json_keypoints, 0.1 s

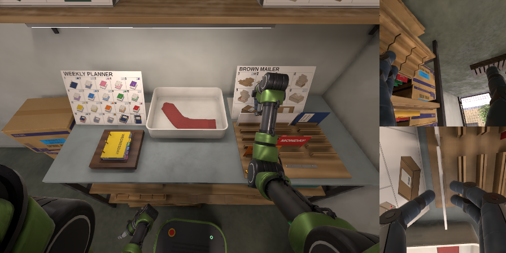R 690 -288 937, 1 -14 -99, -100 -10 1, 21, tips 0 -20 145, 12 18 147, -12 18 147. L 159 365 461, 9 49 -87, -89 44 16, 126, tips 0 75 145, 12 -74 147, -12 -74 147. Base. Head 6 53. Camera 107 7 1522, 60 6 -80, 10 -100 0
{"right": {"points": [689.5, -271.1, 1055.9, 710.6, -286.2, 937.0, 669.8, -290.3, 937.3], "thumb": [0.0, -19.8, 145.3], "index": [11.5, 18.3, 146.8], "middle": [-11.5, 18.4, 146.5]}, "left": {"points": [148.6, 305.9, 564.4, 94.5, 396.9, 472.0, 224.0, 333.3, 449.1], "thumb": [0.0, 75.2, 145.4], "index": [11.5, -74.1, 146.5], "middle": [-11.5, -74.1, 146.5]}, "base": [0.0, 0.0, 0.000], "head": [0.099, 0.919]}

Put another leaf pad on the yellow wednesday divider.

{"right": {"points": [689.7, -271.2, 1047.2, 708.3, -285.5, 928.3, 674.0, -288.9, 928.3], "thumb": [0.0, -15.8, 145.2], "index": [11.5, 12.3, 146.8], "middle": [-11.5, 13.4, 146.5]}, "left": {"points": [148.7, 306.2, 564.3, 94.6, 397.0, 471.8, 224.2, 333.4, 449.0]}, "base": [0.1, 0.1, 0.000], "head": [0.097, 0.919]}
